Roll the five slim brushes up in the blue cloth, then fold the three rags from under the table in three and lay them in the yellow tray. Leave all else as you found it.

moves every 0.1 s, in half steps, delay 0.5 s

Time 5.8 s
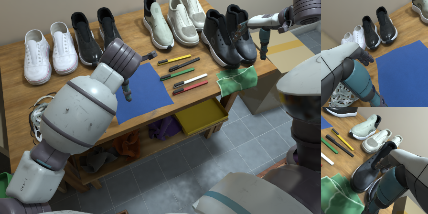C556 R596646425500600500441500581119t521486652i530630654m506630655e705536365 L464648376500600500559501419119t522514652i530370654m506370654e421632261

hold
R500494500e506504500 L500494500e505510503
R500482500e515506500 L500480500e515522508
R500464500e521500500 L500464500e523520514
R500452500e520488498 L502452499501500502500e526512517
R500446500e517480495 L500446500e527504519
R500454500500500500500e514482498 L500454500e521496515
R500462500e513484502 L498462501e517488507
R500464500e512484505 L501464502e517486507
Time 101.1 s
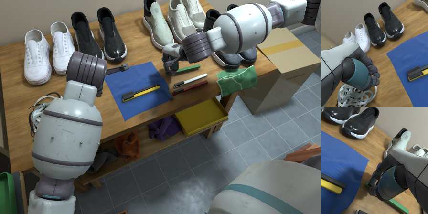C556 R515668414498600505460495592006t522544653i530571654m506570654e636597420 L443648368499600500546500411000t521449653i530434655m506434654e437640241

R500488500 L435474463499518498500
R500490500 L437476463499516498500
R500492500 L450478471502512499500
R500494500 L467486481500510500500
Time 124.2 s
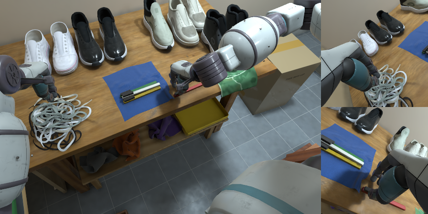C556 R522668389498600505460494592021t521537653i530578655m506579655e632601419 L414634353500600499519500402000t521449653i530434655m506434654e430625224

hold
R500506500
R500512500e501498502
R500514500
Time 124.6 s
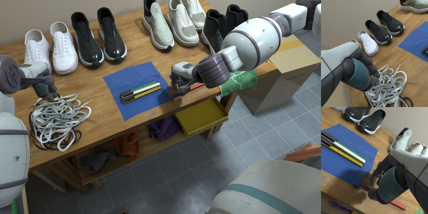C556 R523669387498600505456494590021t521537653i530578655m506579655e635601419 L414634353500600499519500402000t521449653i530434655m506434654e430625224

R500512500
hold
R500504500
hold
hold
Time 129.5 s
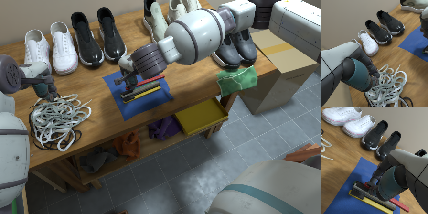C556 R473659386497600504455495589006t521545653i529571654m506571654e588598415 L414634353500600499519499402000t521449652i530434655m506434654e430624224

hold
R503502497499500502500
R504502493
R507502488497498505500
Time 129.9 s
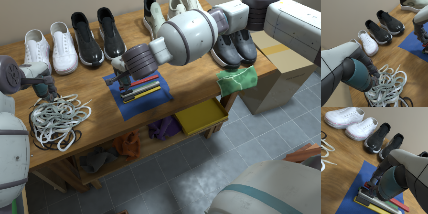C556 R468659386497600504455495589006t521545653i529571654m506571654e584598414 L414635353500600499519499402000t521449652i530434655m506434654e430625224

R508502485497498505500
R510504484497498505500
R509504483497498505500
R507510488497498505500
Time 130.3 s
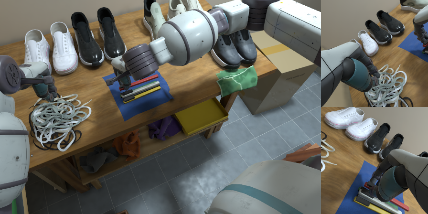C556 R468659386496600504455495589006t521544653i530571654m506571655e585598414 L414634353500600499519500402000t521449652i530434655m506434654e430625224

R505516494
R503520497
R500518500e499502498
R500516500
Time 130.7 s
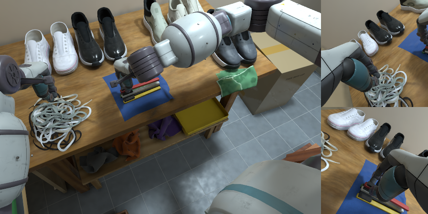C556 R470659382492600502454495589006t521544653i530571654m506571655e588600414 L414634353500600499519500402000t521449652i530434655m506434654e430625224

R500510500
hold
hold
hold
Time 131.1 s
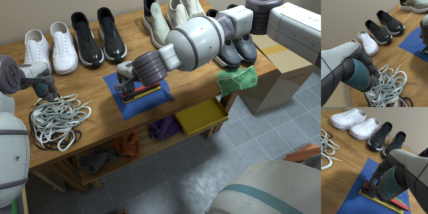C556 R471662381490600501453495588006t521544653i530571654m506571655e589603414 L414634353500600499519500402000t521449652i530434655m506434654e430625224

Rt500507498i500496499m500498499
Rt499500500i500499500m500499500
Rt500499500i500501500m500501500
hold
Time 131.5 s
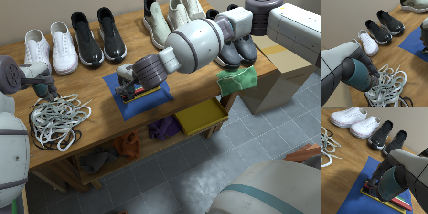C556 R471664381490600501453495588006t521544653i530571654m506571654e589603414 L414634353500600499519500402000t521449652i530434655m506434654e430624224

Rt500500499i500501500m500501500
Rt500499500i500501500m500502500
Rt500497500i500503500m500504500
Rm500504500
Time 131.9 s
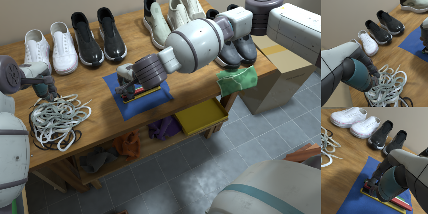C556 R471664381490600501453495588009t521543653i530572655m506571655e589603414 L414634353500600499519500402000t521449652i530434655m506434654e430624224

Rt500499500
hold
Rt501500500i500501500
hold
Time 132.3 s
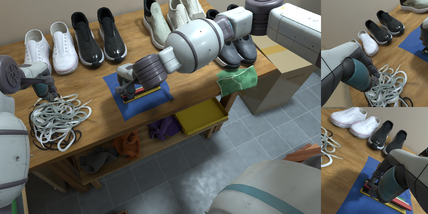C556 R471664381490600501453495588011t521542653i530573655m506573654e589603414 L414634353500600499519500402000t521449652i530434655m506434654e430624224

hold
hold
R500486500
R502470499
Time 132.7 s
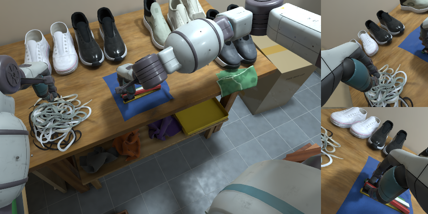C556 R471664381490600501453495588016t521540653i530576654m506576655e589603414 L414634353500600499519500402000t521449652i530434655m506434654e430624224

R515462502501496498500
R532462503501494498500e528472517
R550474506501492498500e543474518
R562490504501490498500e555484517
R564498506501490496500e561490515
R564500506501490496500e560490513
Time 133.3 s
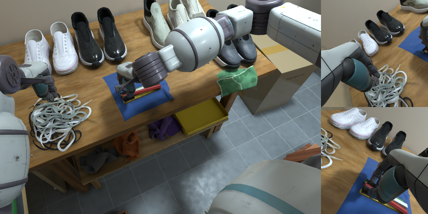C556 R471662381490600501453495588016t521540653i530576654m506576655e589602414 L414634353500600499519500402000t521449652i530434655m506434654e430624224

R562500506503490495500e560490513
R564500506503490495500e562490511
R564500506503490495500e566490510
R562498506501492496500e562488506
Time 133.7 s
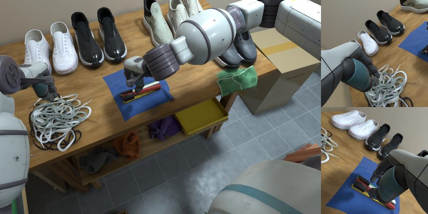C556 R481656382492600502448494585016t521540653i530576654m506576655e598597418 L414634353500600500519500402000t521449652i530434655m506434654e430625224

R549500504501492496500e552490505
R534500502e537492504
R517500501
hold
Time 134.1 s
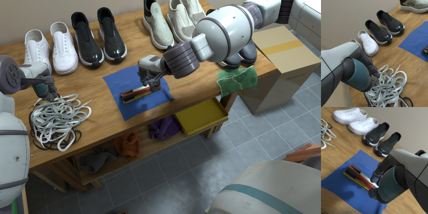C556 R496656383495600504441494581016t521540653i530576654m506576655e614595421 L414634353500600500519500402000t521449652i530434655m506434654e430625224

hold
hold
R500500500500498500500 Li500502500
Lt500505501i500492502m500503497
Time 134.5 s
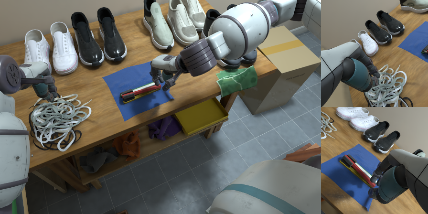C556 R506656384497600504437495578016t521540653i530576654m506576655e623593421 L414634353500600500519500402000t521449652i530434655m506434654e430624224

R500500500500500500500 Lt499524504i499477504m501513482
Lt499542504i496458503m502517459
Lt501548501i495453499m502508449
Lt501541496i494466496m501497461
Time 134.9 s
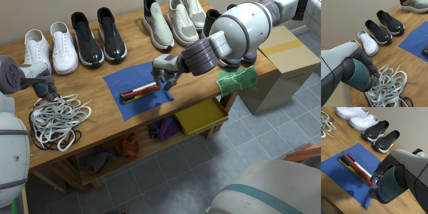C556 R506656383497600504437495578016t521540653i530576654m506576655e623593421 L414634353500600499519500402000t521449652i530434655m506434654e430624224

Lt501527495i495479495
Li496488496
hold
hold
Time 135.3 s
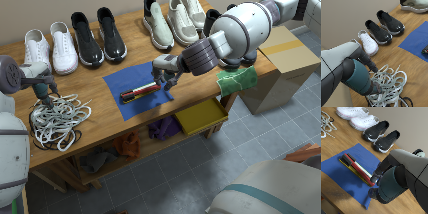C556 R506656384497600504437495578016t521540653i530576654m506576655e623593421 L414634353500600499519500402033t520479657i528401659m508451622e430624224

Ri500501500
Rt500494502i500508502m500497497
Rt499478504i497525504m501483482
Rt500463502i494538501m502478461
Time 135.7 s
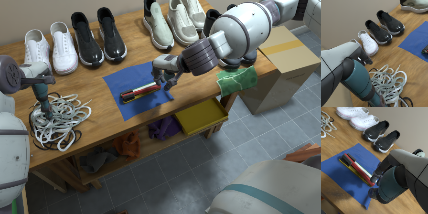C556 R506656384497600504437495578016t521540653i530576654m506576655e623593421 L414634353500600499519500402083t521513652i522374654m508445593e430624224

Rt501459498i494540496m502486451
Rt501467495i495529494m501496464
Ri497515496m501499482
Rt500491498m501498492
Rm500500494
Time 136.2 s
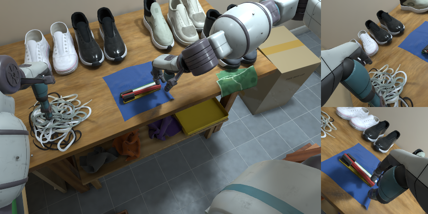C556 R506656384497600504437495578032t521526656i528594658m506564642e623593421 L414634353500600499519500402085t521514652i521373654m508445593e430624224

hold
hold
R502500499500496500500t500502501i500491502 L508504500500504500500t500493502i500502501
R502500499500492500500t500505501i500487502 L517506501500508500500t500490502i500506501
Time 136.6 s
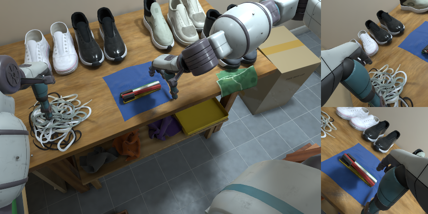C556 R506656383497600504437495578082t522489652i522628653m508555599e623593421 L414634353500600499519500402085t521514652i521373654m508445593e430624224

R504500499500488500500t500508501i500486501 L525510501502514499500t500487501i500509501
R506502498500484500500t500511501i500488500 L530512502502518499500t500488500i500510500
R506502500500482500500t500512501i500490500 L534514500500518500500t500490500i500510500
R504500501500482500500i500490500 L534512502500518500500t500491500i500510500
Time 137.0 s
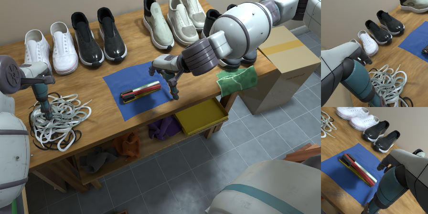C556 R506656383497600504437495577085t522486652i522629653m508555593e623593421 L414634353500600499519500402084t521514652i521373654m508445593e430625224

R504500501498482501500t500505498i500489500 L534514502502518499500t500490500i500510500
R506502498498482501500t500506499i500489500 L534514502501518498500t500490500i500510500
R506502498500484500500t500509500i500489501e523490501 L534514502501518498500t500490500i500511500
R504500501501484502500t499510500i500489500 L534512502500518500500t500491500i500511500
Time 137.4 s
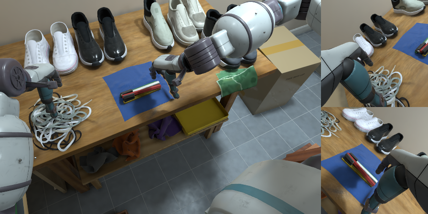C556 R507656383497600504429495571066t522497655i522611654m508555593e627592421 L420637353500600500508500400063t521498653i522385655m508445593e431626223

R504500501501482502500t500511500i501489500 L532514501500518500500t500491500i500511500
R506502498498482501500t500511500i501494500 L534512502502518499500t500491500i501511500
R506500498498482501500t500511500i500495500 L534512502501518498500t500491500i501511500
R504500499500484500500t500511500i500495500 L534514500499518498500t500490500i500506500
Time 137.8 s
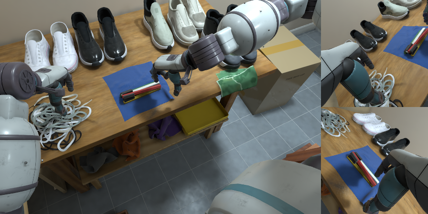C556 R508656383496600503422495562052t522505653i522599654m508555593e631591421 L426639353500600501497501400047t521488653i522396655m508445593e431627222

R504502499500484500500t500511500 L532516501500518500500t500499500i500501500
R504502499498482501500t500502500i500499500e516486499 L532514503502518499500t501492498i502511498m500500498
R506502500498482501500t500508499i501489498m500500499 L534514502501518498500t500499500i500502500m500500499
R504500501500482500500t500501500i500499500m500500501 L534514502499518498500t500499500
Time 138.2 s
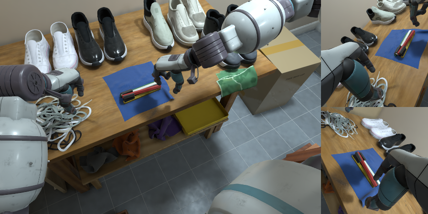C556 R509657383495600503414495550031t522519653i523587655m508555593e637589421 L435642354500600502482502402027t521476654i522411655m508445593e432630223

R504502499500484500500t500504500m500500501 L534512502500518500500t501491498i501507498m500500499
R504502499500484500500t500504499i500499499m501500500 L534512502500518500500t500499500i500499500m500500501
R504502499498482499500t501514497i502487497m500500496 L534514502502518499500t500500501
R504502499498482499500t500501500i500502500m500499500 L534514502502518499500t499503501
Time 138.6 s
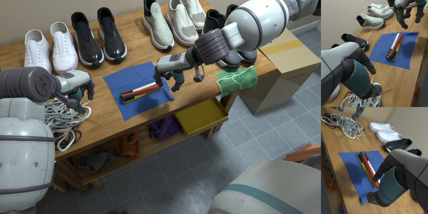C556 R510657382495600502409495540020t522529653i523583655m508555593e640588421 L441645354501600502470502405018t521470653i523417655m508445593e433631224

R504504499500482500500m500500501 L532514503500516500500
R504504499500484500500 L532514503499516498500
R502504499500484500500i499504501 L532514503501518498500
R502504499498482501500 L530516503502520499500
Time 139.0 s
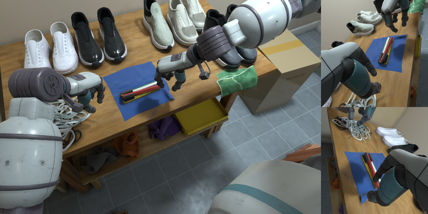C556 R510657382495600502404495528014t522533653i523580654m508555593e643586420 L448648354501600502458502409008t522463652i524423653m508445592e434633226

R501508498498482501500e504486501 L531520505500518500500
R503510497500482500500 L531522507499518498500
R501514498500482500500 L529528508499518498500
R499520498500484500500 L530532510500518500500
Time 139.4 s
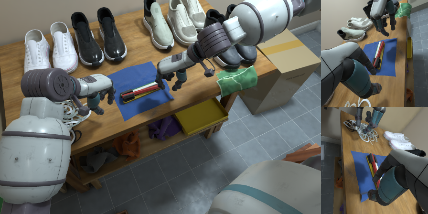C556 R511658382495600501401495516013t522535653i523581654m509554593e645584420 L455651355502600503447503415014t521466653i523418655m508445593e435636228

R499524496500484500500 L531536512500518500500
R497526497498482501500 L527536515500518500500
R495526497498482501500 L527536515500518500500
R495524497500484500500 L527534513500516500500
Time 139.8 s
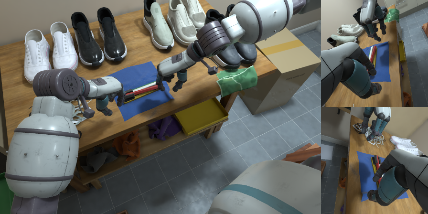C556 R512659381495600500400495502014t521534653i523583655m509555593e645582420 L462655356503600503435504424014t521466653i523418655m508445593e436639231

R497520497500488500500 L521528508500514500500
R498514499500490500500 L514520506500510500500
L507510504
R500502500
